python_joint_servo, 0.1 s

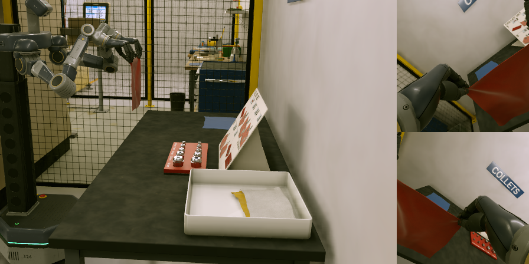R joints 35 79 -40 103 37 -91 33, 583 -185 334, 47 3 -88, 88 5 47, 0, tips 15 44 125, 23 52 126, 4 51 125, -13 47 122, -27 49 109. L joints 11 84 -48 95 24 -97 46, 586 31 334, 47 -3 -88, -88 7 -47, 0, tips 16 -42 125, 22 -51 126, 4 -48 126, -13 -47 121, -27 -49 109. Torso joints 536. Base. Camera 995 -2240 554, -3 96 -27, 100 4 2
right.servo_j([0.612, 1.373, -0.703, 1.798, 0.652, -1.590, 0.574])
right.gripper.move(0.000)
right.move_thumb(0.015, 0.044, 0.125)
right.move_index(0.023, 0.052, 0.126)
right.move_middle(0.004, 0.051, 0.125)
right.move_ring(-0.013, 0.047, 0.122)
right.move_little(-0.027, 0.049, 0.109)
left.servo_j([0.197, 1.466, -0.837, 1.660, 0.421, -1.689, 0.800])
left.gripper.move(0.000)
left.move_thumb(0.016, -0.042, 0.125)
left.move_index(0.022, -0.051, 0.126)
left.move_middle(0.004, -0.048, 0.126)
left.move_ring(-0.013, -0.047, 0.121)
left.move_little(-0.027, -0.049, 0.109)
torso.move(0.536)
base.move(0.000, 0.000, 0.000)

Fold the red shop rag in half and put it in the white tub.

right.servo_j([0.613, 1.373, -0.704, 1.798, 0.650, -1.590, 0.574])
right.move_thumb(0.017, 0.060, 0.119)
right.move_index(0.021, 0.041, 0.122)
right.move_middle(0.004, 0.047, 0.123)
right.move_little(-0.027, 0.050, 0.109)
left.servo_j([0.197, 1.466, -0.836, 1.660, 0.421, -1.688, 0.801])
left.move_thumb(0.016, -0.058, 0.119)
left.move_index(0.020, -0.041, 0.122)
left.move_middle(0.005, -0.043, 0.124)
